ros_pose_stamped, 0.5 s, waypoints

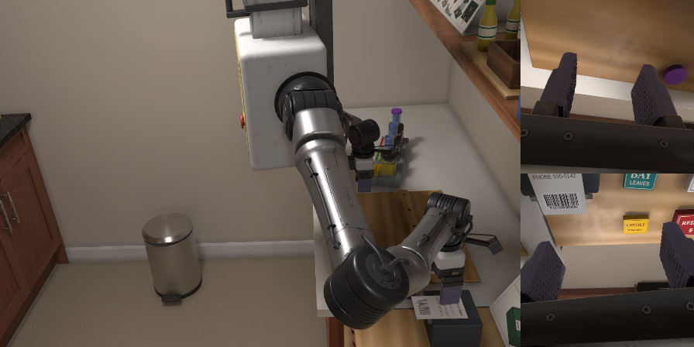R 280 -350 1066, 0 0 -100, 0 -100 0, 94. L 262 244 966, 0 0 -100, -11 -99 0, 55. Base. Camera -105 -1217 1861, 3 87 -49, 99 -8 -8
right_pose: {position: {x: 0.2800, y: -0.3501, z: 1.0664}, orientation: {x: 1.000, y: 0.001, z: 0.000, w: 0.001}}
right_gripper: {position: 0.0940}
left_pose: {position: {x: 0.2623, y: 0.2438, z: 0.9660}, orientation: {x: -0.998, y: 0.057, z: 0.001, w: 0.001}}
left_gripper: {position: 0.0547}
base: {forward: 0.0000, left: 0.0000, turn_left: 0.000}

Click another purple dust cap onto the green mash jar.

right_pose: {position: {x: 0.2802, y: -0.3500, z: 1.0665}, orientation: {x: 1.000, y: 0.001, z: 0.000, w: 0.001}}
left_pose: {position: {x: 0.1920, y: 0.1182, z: 0.8973}, orientation: {x: -0.998, y: 0.066, z: 0.001, w: 0.001}}
